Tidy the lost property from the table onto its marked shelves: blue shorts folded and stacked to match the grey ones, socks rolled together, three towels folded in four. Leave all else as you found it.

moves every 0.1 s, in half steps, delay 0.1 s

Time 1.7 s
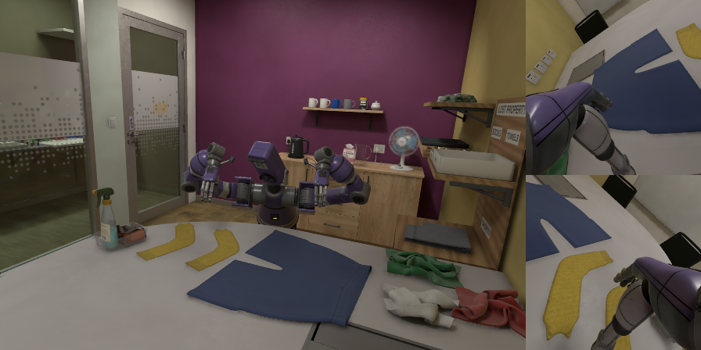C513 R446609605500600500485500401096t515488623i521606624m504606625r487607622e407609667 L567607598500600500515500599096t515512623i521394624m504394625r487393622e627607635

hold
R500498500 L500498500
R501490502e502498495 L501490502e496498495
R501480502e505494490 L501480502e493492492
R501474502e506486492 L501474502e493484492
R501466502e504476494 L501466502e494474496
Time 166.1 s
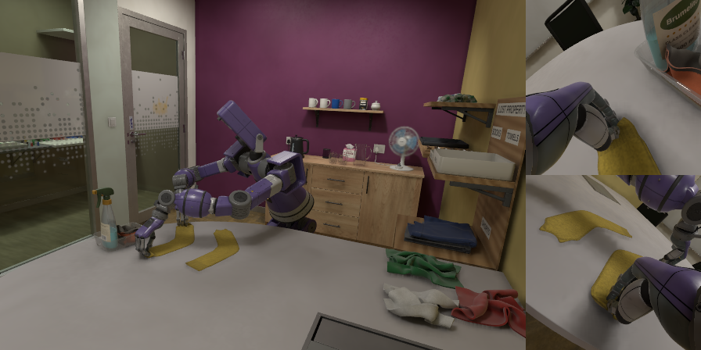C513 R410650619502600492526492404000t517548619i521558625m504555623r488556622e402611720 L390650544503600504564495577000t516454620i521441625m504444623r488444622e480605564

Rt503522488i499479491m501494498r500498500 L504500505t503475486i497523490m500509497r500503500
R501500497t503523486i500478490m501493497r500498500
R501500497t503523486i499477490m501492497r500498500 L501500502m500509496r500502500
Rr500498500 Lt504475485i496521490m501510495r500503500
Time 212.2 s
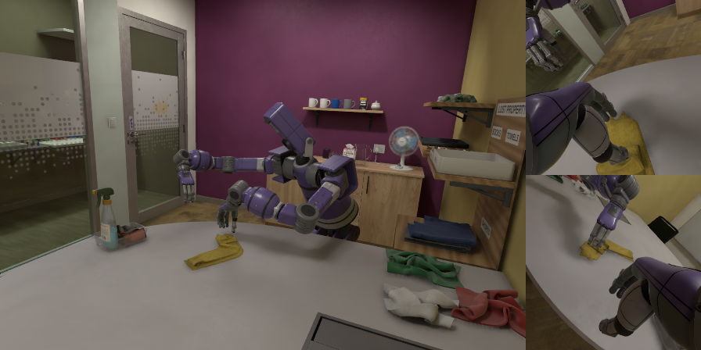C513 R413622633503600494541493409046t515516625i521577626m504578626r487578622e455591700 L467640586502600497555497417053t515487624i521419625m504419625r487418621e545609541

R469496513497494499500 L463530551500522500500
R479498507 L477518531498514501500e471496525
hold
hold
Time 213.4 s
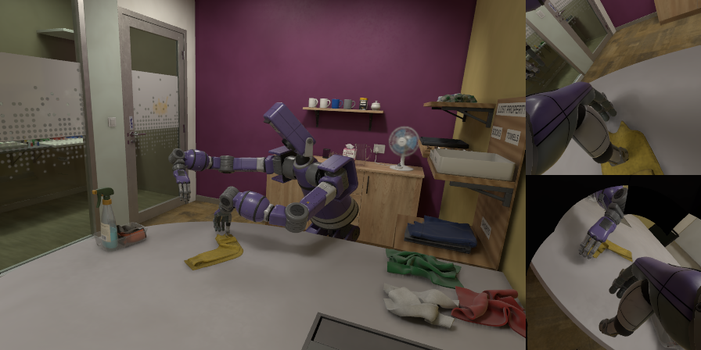C513 R408621635504600492544491411046t515516625i521577626m504578626r487578622e453589694 L462649594501600498544497410057t515489624i521417625m504418625r487417621e537611549

L501512497503500501500t500499500i500501500m501500500r500501500
L503508497t501494500i499504500m500502500
L502504495t500497500i500503500r500502500
L501500496t501495500i500503500r500506500
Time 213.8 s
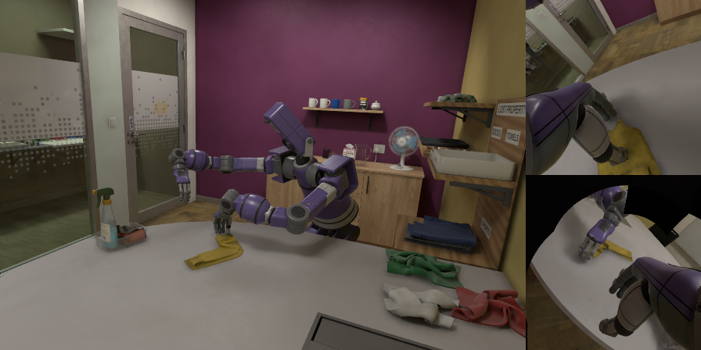C513 R408621635504600492544491411046t515516625i521577626m504578626r487578622e453589694 L462651594500600499544499410053t515487624i521419625m504418625r487418621e538613549

L501500497t501487499i500507500m500504500r500507500
L502500495t500497500i500503500m500504500r500503500
Lt500493499i500505500r500504500
L503500497t499502500i500501500r500502500
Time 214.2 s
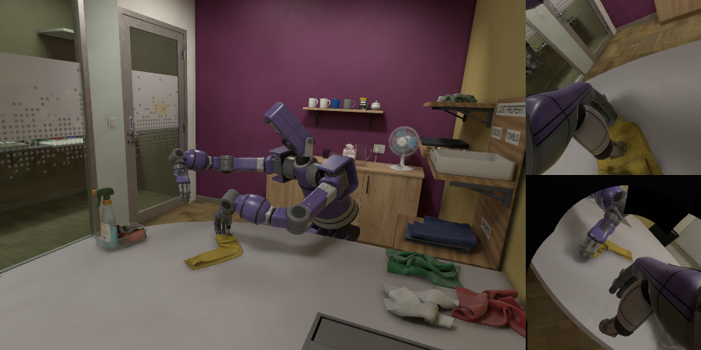C513 R408621635504600492544491411046t515516625i521577626m504578626r487578622e453589694 L462651593500600499544499410041t516479624i521424625m504422625r487423621e539613548

L503500497t500498500i500502500m500501500r500504500
L502500495t501487498i500508499m500505499r500504500
L502500495t502474493i499515497m500508498
L502500495t503465487i499521494m500512497r500504500
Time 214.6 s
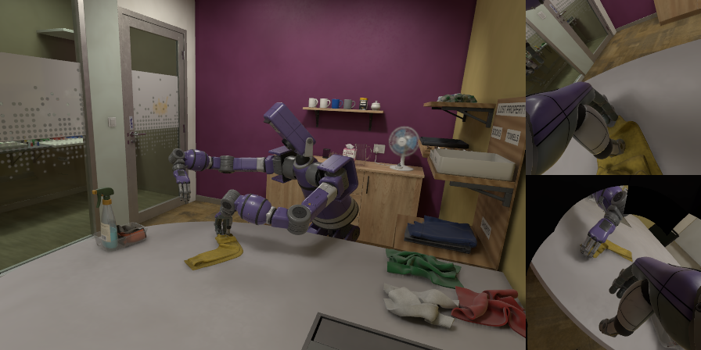C513 R408621635504600492544491411046t515516625i521577626m504578626r487578622e453589694 L463651592500600499544499410029t516472623i521430625m504425625r487428621e539613548

Li499516495m500511497r500505500
L501500496t501489496i500509498m500508499r500507500
L502500495t501494498i500508498r500506500
L502500495t501496499i500508498m500502501r500505500
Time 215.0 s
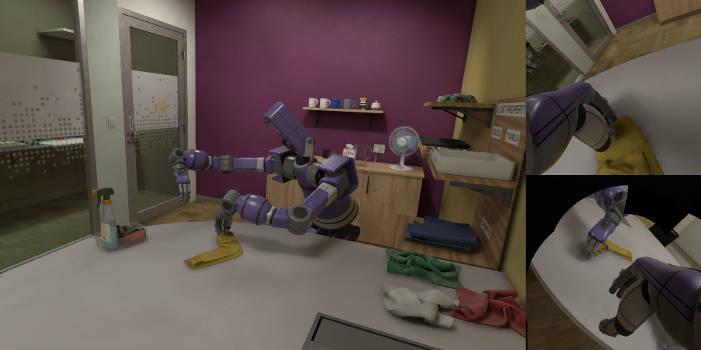C513 R408621635504600492544491411046t515516625i521577626m504578626r487578622e453589694 L463651591500600499544499410000t516453618i520439623m504437622r487434622e540613547

L503500497t500497500i500508499r500504500
L502500495503500501500t500499501i500507499m500501501r500504500
Lt500496499i500508498m500502500
L501500496t501493498i500510497m500503500r500503500
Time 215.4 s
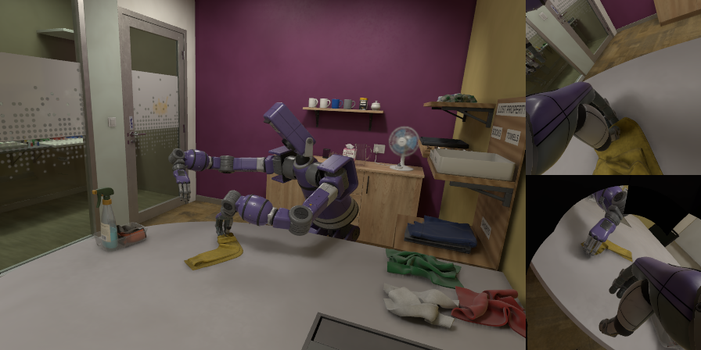C513 R408621635504600492544491411046t515516625i521577626m504578626r487578622e453589694 L464651590500600500544500410001t516455620i521440624m504439623r487440622e541613547

L501500497t501490496i500511496m500504499
L502500495t502486494i499514495m500505499r500502500
L502500495t502482491i499517493m501506498r500502500
L502500495t503477487i499520491m501507497
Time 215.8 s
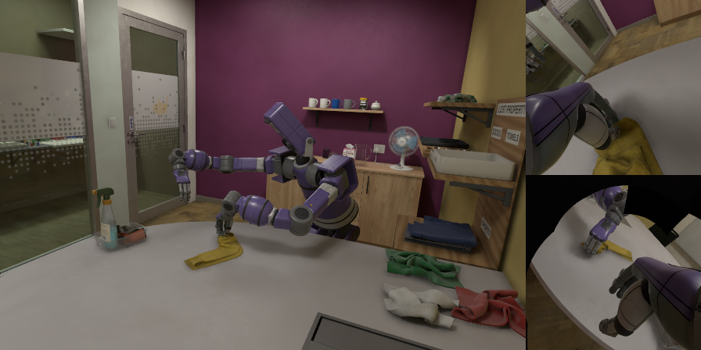C513 R408621635504600492544491411046t515516625i521577626m504578626r487578622e453589694 L464651589500600500544500410000t517454620i521440625m504442623r487442622e541613546

L503500497t503476486i499521491r500502500
L503500497t503475486i498522491m500507497
L502500495
Lm500508497r500502500
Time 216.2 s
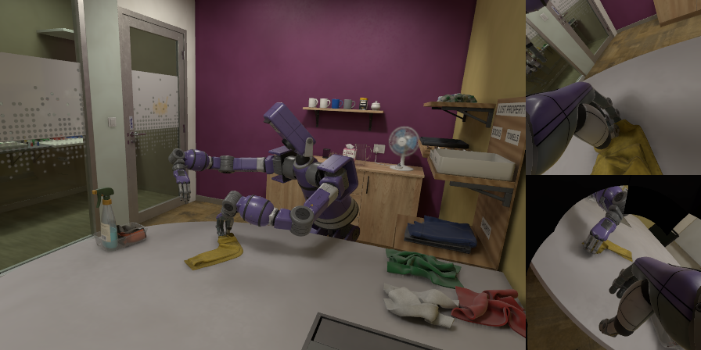C513 R408621635504600492544491411046t515516625i521577626m504578626r487578622e453589694 L465650588500600500544500410000t516451619i529444624m504442623r487444622e542613546

Lt505476486i490515493m500510496r500503500
hold
Lt506477486i492518492m501510496
Li498521490m502511495
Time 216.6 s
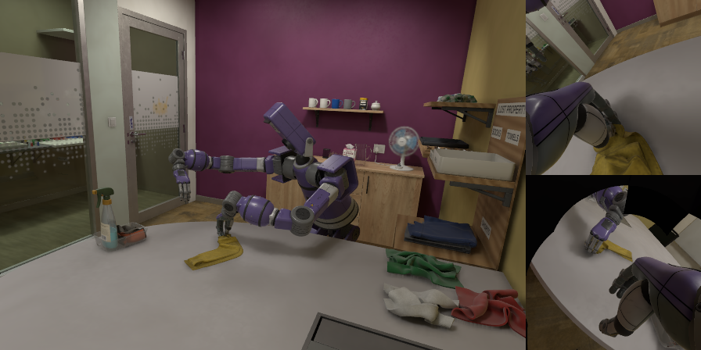C513 R408621635504600492544491411046t515516625i521577626m504578626r487578622e453589694 L465650588500600500544500410000t510449619i521443625m502441625r487446622e542613546

Lt509477487i497521490m502512495r500501500
Li494518491
hold
L500498500t509477486i497520490m501514494r500501500
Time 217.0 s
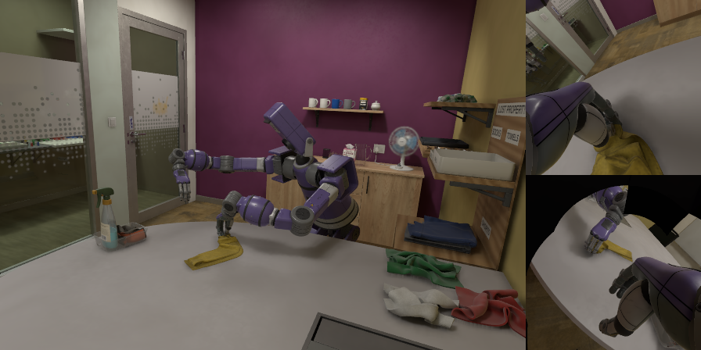C513 R408621635504600492544491411046t515516625i521577626m504578626r487578622e453589694 L465650588500600500544500410000t510449619i522445625m503440626r487447622e542613546

L501492497503500501500i498521490
L502484495505500502500r500502499
L502480495508500504500
L502478495508500504500
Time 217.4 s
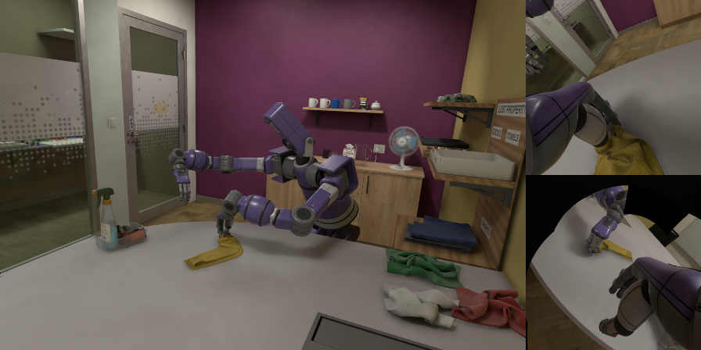C513 R408621635504600492544491411046t515516625i521577626m504578626r487578622e453589694 L465648587499600502544503410000t509449619i521445625m503440626r487448622e543613545

L504480494508500504500t511476486
L504480492508500504500
L505482485513500506500
L510484480515500507500i498522489
